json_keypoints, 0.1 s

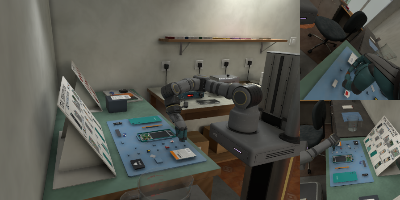R 411 36 27, 0 3 -100, 7 100 3, 2, tips 15 28 91, 15 48 92, 6 37 56. Base. Camera 804 749 452, -32 -90 -30, -94 33 1
{"arm": {"points": [410.7, 33.0, 146.5, 410.0, 25.2, 26.2, 411.5, 47.5, 26.9], "thumb": [14.7, 27.5, 90.6], "index": [15.2, 48.4, 91.9], "middle": [5.5, 36.6, 56.4]}, "base": [0.0, 0.0, 0.000]}

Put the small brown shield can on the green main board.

{"arm": {"points": [448.1, -1.0, 150.3, 448.0, -8.6, 30.1, 449.1, 11.4, 30.5], "thumb": [14.6, 30.9, 89.3], "index": [15.3, 45.4, 90.6], "middle": [5.5, 36.6, 56.2]}, "base": [0.0, -0.1, 0.000]}
